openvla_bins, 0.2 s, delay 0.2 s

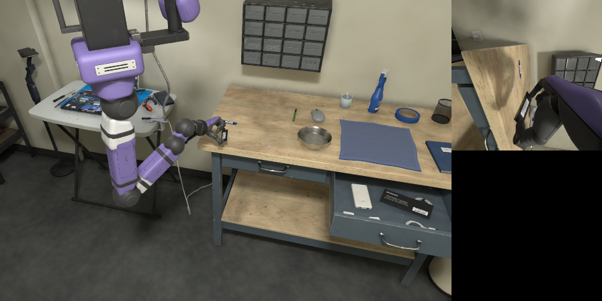R -8 -64 1455, 74 50 46, 8 -74 67, 29, tips 16 15 111, 15 86 110, 7 32 70, -8 29 64, -17 31 56. Base. Camera 1042, 0 -79 -61

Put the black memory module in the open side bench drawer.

128 128 128 128 129 129 38 128 128 128 128 128 128 128 128 128 128 128 128 128 128 128 167 101 106
